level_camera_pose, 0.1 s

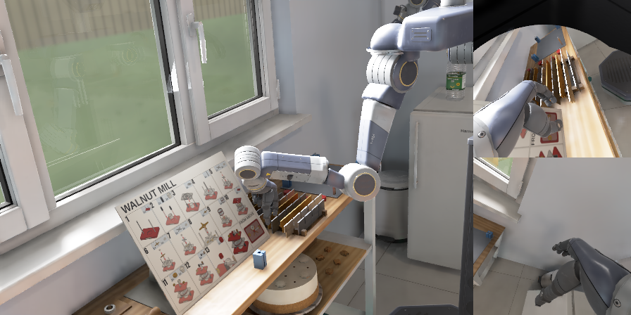R 580 284 1880, 0 100 0, -65 0 76, 96, tips 15 -12 123, 21 106 124, 4 106 125, -13 107 122, -28 104 102. L 33 612 1216, 0 100 0, -30 0 -95, 37, tips 15 -21 125, 23 -72 125, 6 -72 125, -10 -40 66, -21 -40 59. Base. Camera 706, -3 33 94, 99 10 0
R645571720500600500435500576096t500500500i500500500m500500500r500500500l500500500 L508653554500600500470500405037t500500500i500500500m500500500r500500500l500500500 B500500500

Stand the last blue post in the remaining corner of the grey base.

L504653542500600500461500408037r500501500l500500499
